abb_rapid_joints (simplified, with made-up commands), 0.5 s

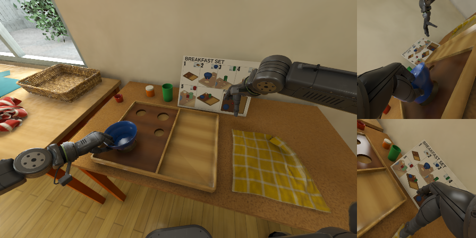R joints 114 66 -107 120 70 -69 58, 508 -255 175, 0 0 -100, 100 0 0, 81, tips 13 -10 103, 18 89 104, 3 90 105, -11 90 102, -24 88 86. L joints 20 87 -43 127 129 -9 -60, 436 218 73, 35 -38 -85, -55 66 -52, 0, tips 14 -29 104, 17 -42 105, 3 -38 104, -10 -39 101, -22 -44 92. Torso joints 612. Base. Camera 133 -8 504, 70 -7 -71, -10 -99 0
T_ROB_R: MoveAbsJ [114.4,66.5,-106.7,120.1,70.4,-68.6,58.1], v10, fine, tool0;
T_ROB_R: g_MoveTo 80.6;
T_ROB_R: Set_thumb [12.5,-10.4,103.3];
T_ROB_R: Set_index [17.8,89.0,104.3];
T_ROB_R: Set_middle [3.3,89.6,105.3];
T_ROB_R: Set_ring [-10.6,89.9,102.2];
T_ROB_R: Set_little [-23.7,87.8,85.8];
T_ROB_L: MoveAbsJ [19.7,87.5,-43.0,127.1,129.0,-8.8,-59.5], v10, fine, tool0;
T_ROB_L: g_MoveTo 0.0;
T_ROB_L: Set_thumb [13.8,-29.4,104.2];
T_ROB_L: Set_index [17.2,-41.9,105.4];
T_ROB_L: Set_middle [3.3,-38.4,104.1];
T_ROB_L: Set_ring [-9.8,-38.9,101.2];
T_ROB_L: Set_little [-22.3,-43.8,91.6];
Set_torso [612.0];
Set_base [0.0,0.0,0.0];

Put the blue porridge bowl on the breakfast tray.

T_ROB_L: MoveAbsJ [19.8,87.3,-45.2,128.3,122.7,-6.6,-55.6], v30, fine, tool0;
T_ROB_L: Set_thumb [14.2,-64.4,84.3];
T_ROB_L: Set_index [15.4,-21.1,93.8];
T_ROB_L: Set_middle [4.4,-32.3,100.6];
T_ROB_L: Set_ring [-9.4,-36.5,100.0];
T_ROB_L: Set_little [-22.1,-42.8,91.3];
Set_base [-0.1,0.0,0.0];
